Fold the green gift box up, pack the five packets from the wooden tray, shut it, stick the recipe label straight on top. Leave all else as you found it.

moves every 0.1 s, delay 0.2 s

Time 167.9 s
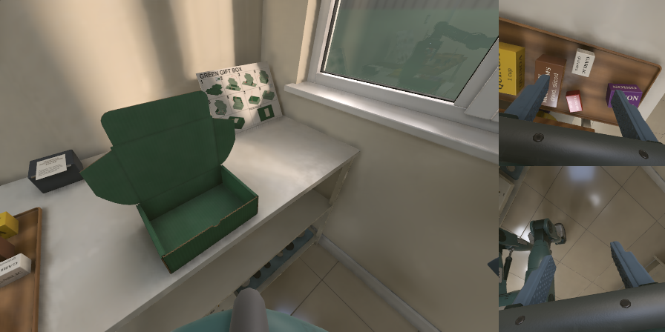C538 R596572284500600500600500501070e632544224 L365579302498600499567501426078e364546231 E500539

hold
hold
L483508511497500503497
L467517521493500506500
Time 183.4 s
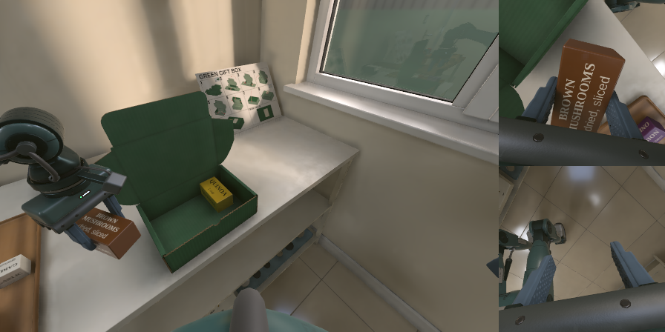C538 R596572284500600500600500501070e632544224 L430586313500600498461498408056e373525271 E500539

L542501550501522499500
L541503548501520499500e543495543
L533518538501516499500e537503534
L523535527501511499500
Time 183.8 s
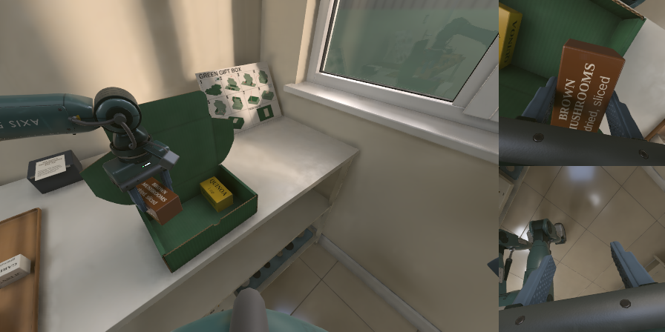C538 R596572284500600500600500501070e632544224 L447586334500600499434499425056e390521292 E500539

L512548514501506500500
L505550506
L501543501
L500532500500500499510
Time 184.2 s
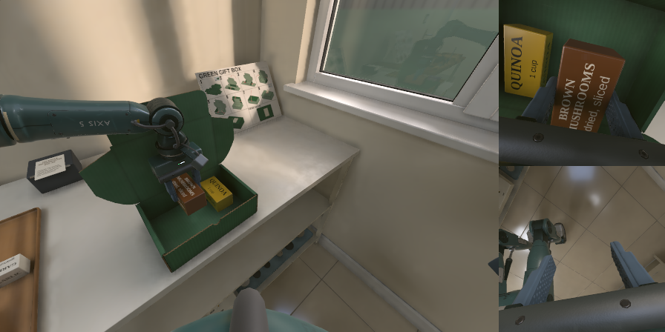C538 R596572284500600500600500501070e632544224 L455598343500600500425500434056e397526300 E500539

L500518500
hold
hold
hold
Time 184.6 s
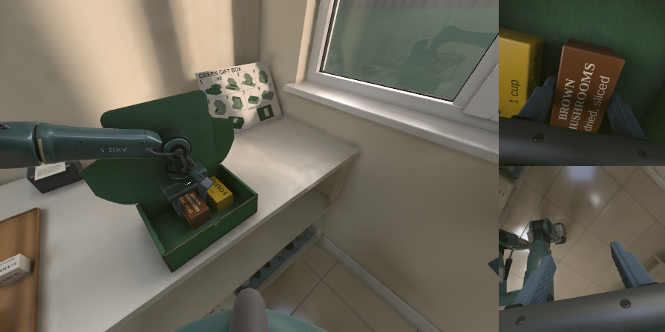C538 R596572284500600500600500501070e632544224 L455612343500600500424500434066e398533302 E500539

hold
L500477500
L499454499500500500529e495476493
L495444495500497500500
L489450488500492501500
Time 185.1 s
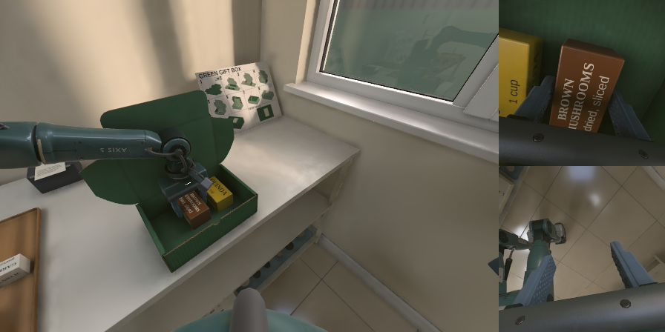C538 R596572284500600500600500501070e632544224 L455609343500600500424500434066e398531301 E500539

L475469474500483500500
L463487461500475500500
L456498454499471500500
L455500453499470500500e459506449
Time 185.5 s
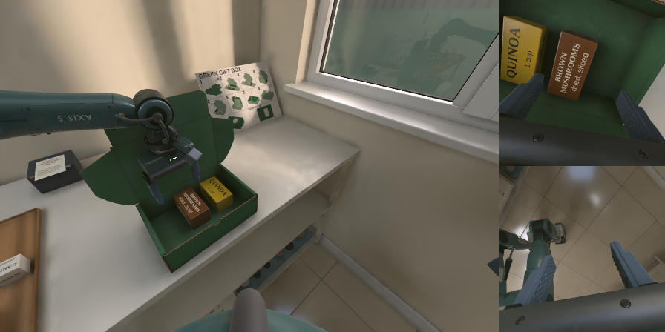C538 R596572284500600500600500501070e632544224 L450589338500600501433501425096e391522293 E500539

L455501453499469500500
L455501453500469500500
L454502453500469501500
L454503454499469501500
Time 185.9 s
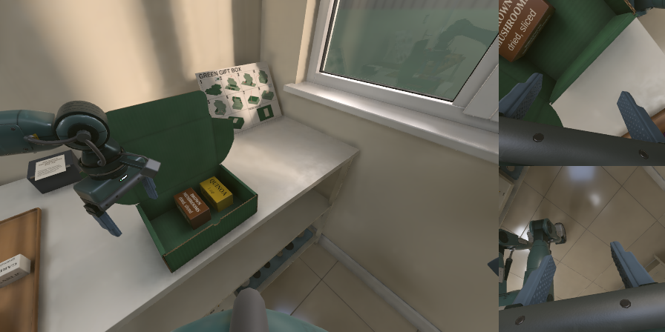C538 R596572284500600500600500501070e632544224 L432589318501600500471501404095e373525272 E500539

L453504456499470500500
L451506458499470500500
L449509461499469501500e505544427
L448511462499469501500e514537431
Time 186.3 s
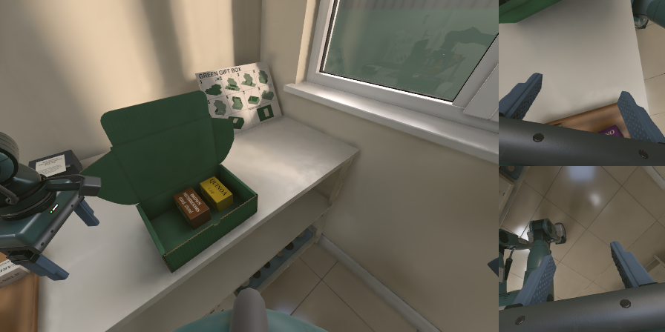C538 R596572284500600500600500501070e632544224 L410590296501600501521500402095e363544234 E500539

L448513463499469500500e519518435
L446512463499470501500e521499439
L446511463499470501500e522491447
L450510465499472501500e521490456
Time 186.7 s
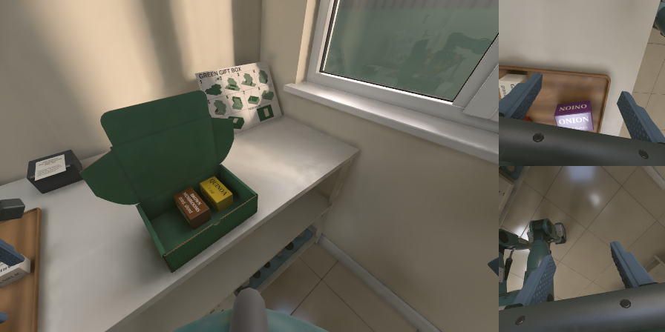C538 R596572284500600500600500501070e632544224 L389595280501600500562500422095e371553206 E500539

L468507478500482501500e513491477
Le504495493
L498500500
hold
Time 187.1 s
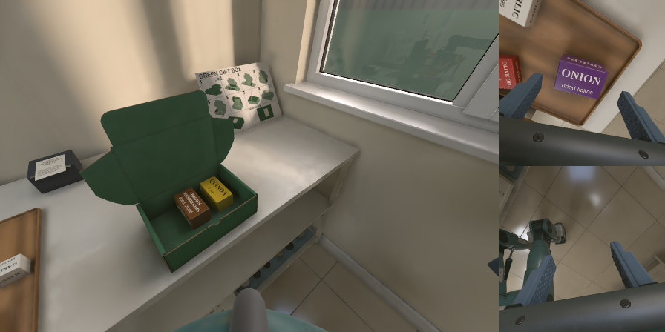C538 R596572284500600500600500501070e632544224 L372598268500600500584500445095e377550194 E500539

L500503500500501500497
L501517500500504500500
L501531499499507500500e501501498
L500537499500506500497e501502500
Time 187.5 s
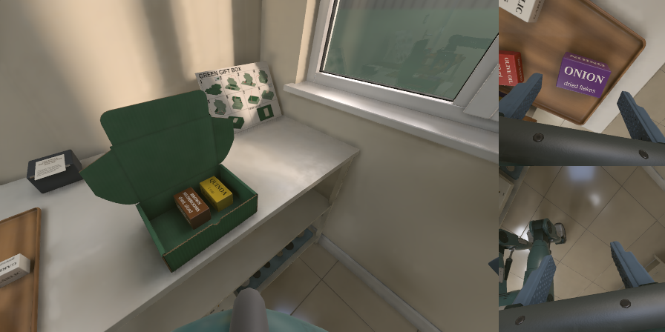C538 R596572284500600500600500501070e632544224 L372598268500600500583500445095e377550194 E500539

L500534500e500501501
L500521499e500501502
L500507500e500501500
Le500501501
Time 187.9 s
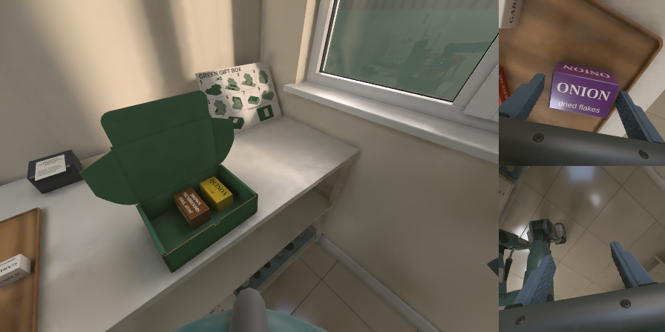C538 R596572284500600500600500501070e632544224 L372612268500600500579500439089e377550194 E500539

L500500500500500500497
hold
L500500500500500500497
hold
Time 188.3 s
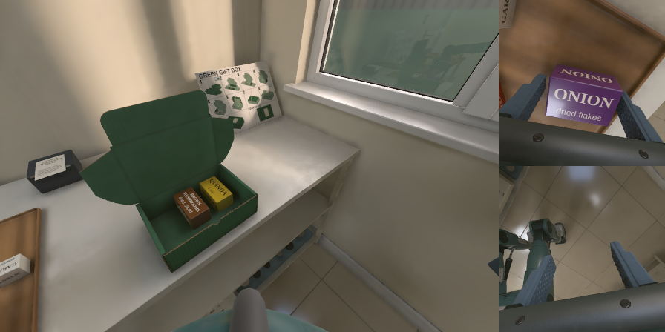C538 R596572284500600500600500501070e632544224 L372614268500600500579500439086e377550194 E500539

L500499500500500500497
hold
L500500500500500500497
hold
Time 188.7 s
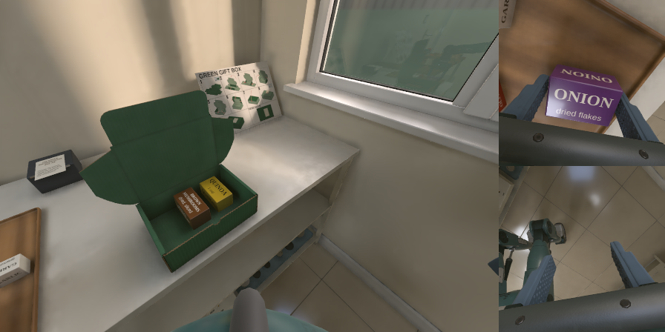C538 R596572284500600500600500501070e632544224 L372614268500600500579500439080e377550194 E500539

L500500500500500500497
L500500500
L500500500500500500497
hold
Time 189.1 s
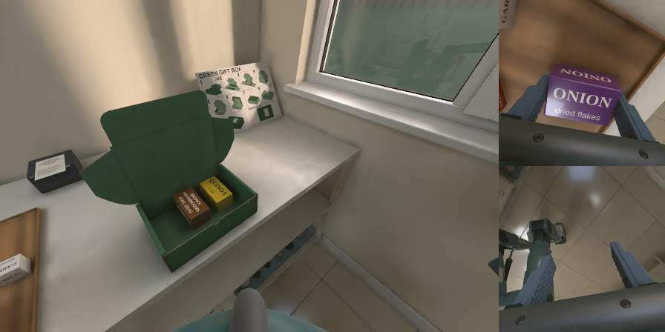C538 R596572284500600500600500501070e632544224 L372614268500600500579500439075e377550194 E500539

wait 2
L500478500
L503457502e500500500
L517455511500501500500e493499512
L531465522500503500500e485498525
